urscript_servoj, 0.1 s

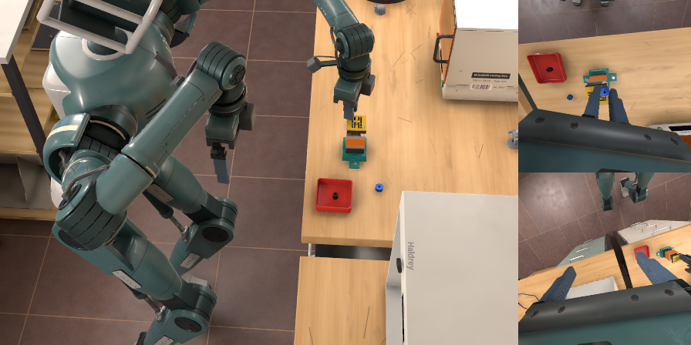R joints 148 49 -105 108 -45 106 -119, 320 -206 373, 0 0 -100, 0 100 0, 110. L joints 100 33 -98 91 -82 87 -134, 496 140 127, 0 0 -100, 20 98 0, 16. Torso joints 375. Base. Camera 586 -1044 1448, -15 59 -79, 98 20 -4
servoj([2.5902, 0.8485, -1.8397, 1.8905, -0.7774, 1.8477, -2.0756]) # right
rq_move(0) # right
servoj([1.7529, 0.5747, -1.7155, 1.5897, -1.4230, 1.5220, -2.3471]) # left
rq_move(218) # left
set_torso([0.375])
set_base([0.000, 0.000, 0.0000])

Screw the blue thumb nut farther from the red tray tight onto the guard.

servoj([2.5909, 0.8479, -1.8392, 1.8873, -0.7766, 1.8501, -2.0769]) # right
servoj([1.7563, 0.5721, -1.7175, 1.5870, -1.4187, 1.5207, -2.7236]) # left
rq_move(229) # left
set_torso([0.374])
set_base([0.000, 0.000, -0.0003])
